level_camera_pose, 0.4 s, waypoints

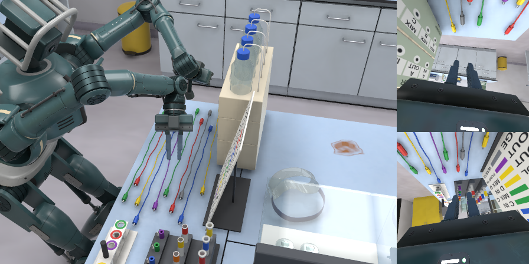R -72 892 975, 0 72 -70, 100 0 0, 19. L 19 894 1380, 30 71 63, -90 -1 44, 20. Base. Camera 1048, 0 64 77, 100 0 0
R482723494500572430600500500019 L505723595530571563410499544020 B500500500

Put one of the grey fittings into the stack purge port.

R488749490485570431598499478019 L511750594516570569402500522020
